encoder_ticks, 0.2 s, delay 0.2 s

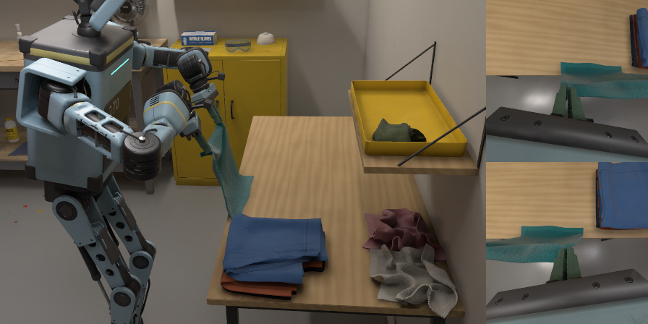R joints 82 35 -77 131 54 -97 77, 393 -96 1030, 43 9 -90, 21 -98 0, 4. L joints 78 44 -72 135 55 -95 71, 391 145 1032, 43 -9 -90, -21 -98 0, 6. Torso joints 504. Base. Camera 692 -1549 1717, -11 89 -45, 99 11 -4
2983,2445,1174,3542,2660,946,2929,4,2939,2550,1233,3586,2673,965,2856,6,504,0,0,2048

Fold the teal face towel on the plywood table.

3002,2424,1204,3555,2796,889,2966,0,2957,2531,1261,3601,2803,899,2891,7,505,0,0,2048
